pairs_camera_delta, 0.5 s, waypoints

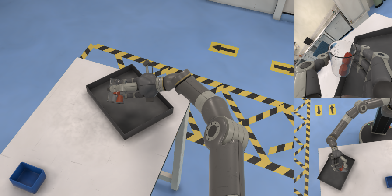R -120 -36 1450, -94 10 34, 34 -1 94, 62, tips 0 -46 176, 30 37 178, 0 39 178, -30 39 178. Camera 1196, -1 -66 -75

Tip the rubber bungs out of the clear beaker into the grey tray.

position x=+0 y=+2 z=+3 rotation rx=-14.8 ry=+2.1 rz=+5.6 grip=-15 thumb thumb_x=+0 thumb_y=+15 thumb_z=-3 index index_x=+0 index_y=-8 index_z=-1 middle middle_x=+0 middle_y=-9 middle_z=-1 ring ring_x=+0 ring_y=-9 ring_z=-1
